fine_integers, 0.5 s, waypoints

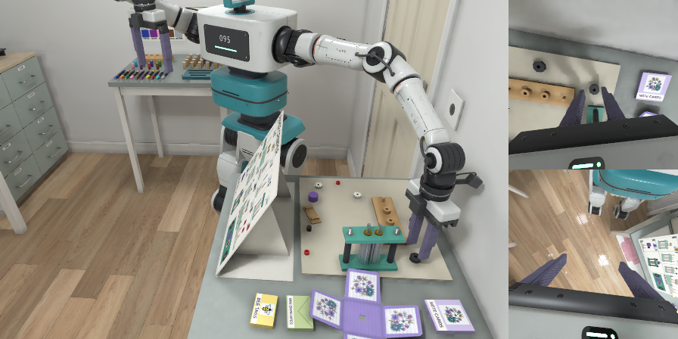R 355 -117 1167, 0 0 -100, 0 100 0, 128. L 285 763 853, 0 -1 -100, 60 80 -1, 40. Base. Camera 1054 912 1539, -63 -56 -55, -65 76 -3
35459,-11663,116662,-4,31401,43,12800,28492,76343,85315,9854,29810,-145,4023,0,0,0

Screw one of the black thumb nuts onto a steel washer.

35455,-11674,116652,-3,31408,38,12800,28626,76538,82842,9863,29812,43,4023,-2,-2,-1
